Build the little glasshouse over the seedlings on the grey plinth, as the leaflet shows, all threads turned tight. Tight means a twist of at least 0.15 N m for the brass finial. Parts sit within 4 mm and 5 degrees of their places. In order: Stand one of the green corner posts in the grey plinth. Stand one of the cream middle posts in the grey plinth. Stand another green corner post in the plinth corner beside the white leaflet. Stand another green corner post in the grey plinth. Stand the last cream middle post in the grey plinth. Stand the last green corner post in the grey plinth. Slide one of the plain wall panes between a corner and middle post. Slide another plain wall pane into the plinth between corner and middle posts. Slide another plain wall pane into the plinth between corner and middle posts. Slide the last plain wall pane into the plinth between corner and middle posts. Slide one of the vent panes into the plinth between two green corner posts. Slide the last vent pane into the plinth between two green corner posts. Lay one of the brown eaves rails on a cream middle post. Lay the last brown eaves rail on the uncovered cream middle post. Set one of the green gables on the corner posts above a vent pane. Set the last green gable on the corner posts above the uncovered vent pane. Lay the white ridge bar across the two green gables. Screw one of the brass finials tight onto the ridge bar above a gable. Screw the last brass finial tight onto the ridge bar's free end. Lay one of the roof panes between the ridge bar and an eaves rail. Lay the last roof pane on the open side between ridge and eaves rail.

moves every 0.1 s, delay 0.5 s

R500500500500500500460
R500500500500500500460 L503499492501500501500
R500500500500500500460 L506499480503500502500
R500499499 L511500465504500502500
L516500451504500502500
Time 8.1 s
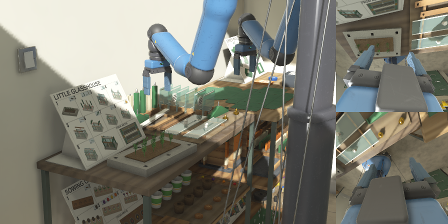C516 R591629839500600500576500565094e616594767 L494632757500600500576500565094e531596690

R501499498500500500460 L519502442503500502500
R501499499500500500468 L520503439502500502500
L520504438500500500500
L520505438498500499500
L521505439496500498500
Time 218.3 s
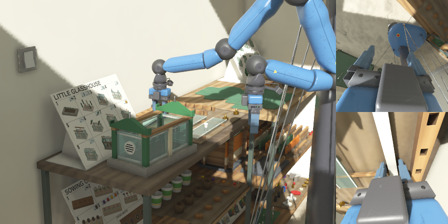C516 R495684852500600500407500538036e569601834 L582653708500600500508500600094e659608723

R500492500
R500488500
R500486500
R500489500
R500494500
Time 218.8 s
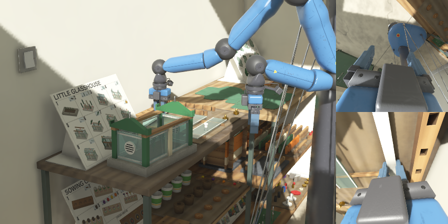C516 R494684852500600500407500538023e568601834 L582653708500600500508500600094e659608723

hold
hold
hold
R502487495
R504474487500501500500
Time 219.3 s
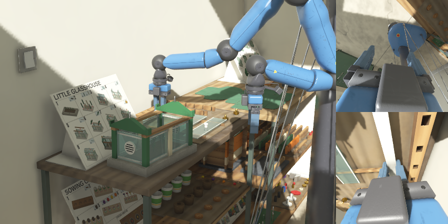C516 R494678852500600500407500538023e570602834 L582653708500600500508500600094e659608723

R508467473500502500500
R512463460499502500500
R513463451499502499500
R512465447499503499500
R510467444500504499500
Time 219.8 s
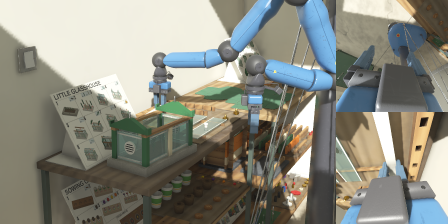C516 R495674850500600500408500538023e571603834 L582653708500600500508500600094e659608723

R509469443499503500500
R507470442498503504500
R505471441498504507500
R503472440497504508500
R502473440496504508500
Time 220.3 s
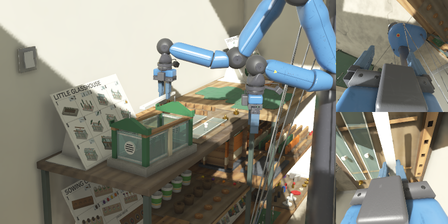C516 R501655826500600500410500543023e579609825 L582653708500600500508500600094e659608723

R501474439495504507500
R499476438495503504500
R498479438495503502500
R497481438496503499500
R496485438499502496500
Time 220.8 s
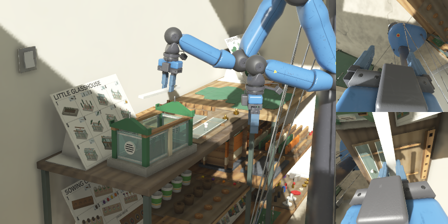C516 R504639794489599497413492549023e582610814 L582653708500600500508500600094e659608723

R494489439502502493500
R492499448504502491500
R491507457505502490500
R494513472503501492500
R496517487501500497500
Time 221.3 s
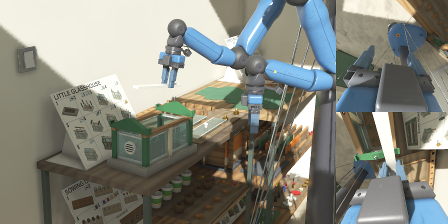C516 R503627760485599492417492555023e578605800 L582653708500600500508500600094e659608723

R498515497
hold
hold
hold
hold
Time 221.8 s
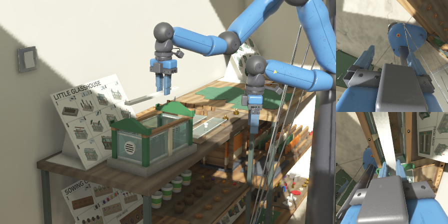C516 R499631736501600500418501557023e564585781 L582653708500600500508500600094e659608723

R500501500
R501503501501500500500
R502505502
R501505501
R500505500
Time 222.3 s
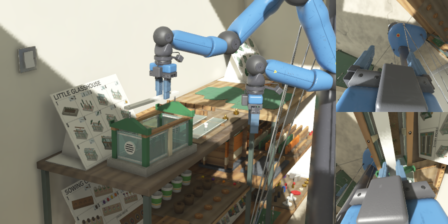C516 R499632736500600499418501557023e564586782 L582653708500600500508500600094e659608723

R500505500
R500505500
R500505500
R500505500
R501505500
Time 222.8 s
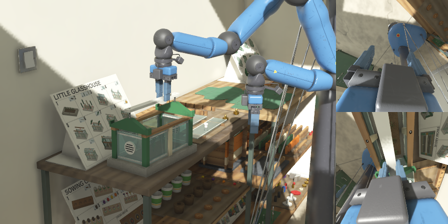C516 R500635737500600500418500557023e565586782 L582653708500600500508500600094e659608723

R501505500
R501506501
R500506501
R500506500
R500504500
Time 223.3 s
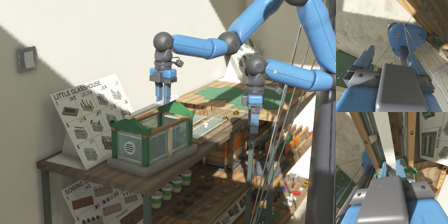C516 R499638737500600500418500557023e565586782 L582653708500600500508500600094e659608723

R500500500500500500500
hold
hold
R500500500
hold
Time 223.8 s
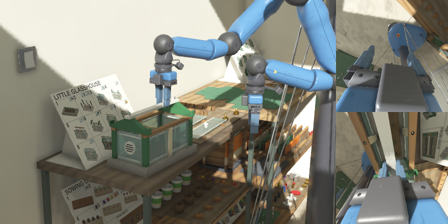C516 R500640737500600500418500557023e565587782 L582653708500600500508500600094e659608723

hold
R500500500501500499513
hold
R501500501
hold
